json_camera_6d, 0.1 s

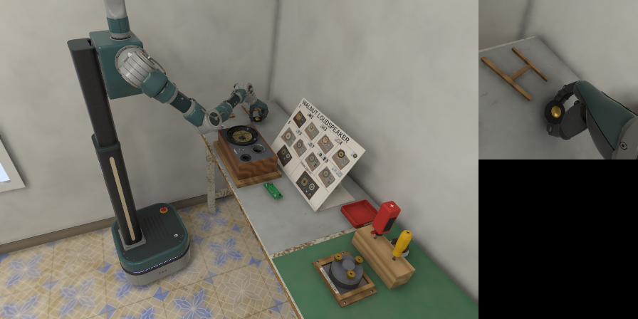R 99 -226 1701, -4 78 62, 86 -29 42, 51, tips 15 14 125, 24 79 126, 7 80 126, -10 41 66, -21 39 60. Base. Camera 898, 3 -79 -62
{"arm": {"position": [0.099, -0.226, 1.701], "rotation": [-0.511, -0.548, 0.662, 0.859, -0.291, 0.422], "gripper": 0.051, "thumb": [0.015, 0.014, 0.125], "index": [0.024, 0.079, 0.126], "middle": [0.007, 0.080, 0.126], "ring": [-0.010, 0.041, 0.066], "little": [-0.021, 0.039, 0.060]}, "base": [0.000, 0.000, 0.000]}

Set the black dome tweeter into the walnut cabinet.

{"arm": {"position": [0.099, -0.226, 1.700], "rotation": [-0.511, -0.548, 0.662, 0.859, -0.291, 0.422], "gripper": 0.033, "thumb": [0.016, 0.028, 0.123], "index": [0.023, 0.073, 0.125], "middle": [0.006, 0.071, 0.124], "ring": [-0.010, 0.041, 0.063], "little": [-0.021, 0.039, 0.057]}, "base": [0.000, 0.000, 0.000]}
